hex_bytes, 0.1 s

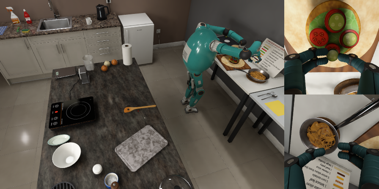R 1214 1100 1662, 21 98 -3, -72 17 67, 26, tips 0 -22 129, 12 21 131, -12 21 131. L 1156 1220 1900, 2 100 1, 100 -2 8, 20, tips 0 22 129, 12 -15 130, -12 -15 130. Base. Camera 2151, 0 69 72, 100 0 0

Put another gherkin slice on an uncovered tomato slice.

800800800800800800CB680080080080080080080080080080180281D800800800F50800800800800800800800800800800800800
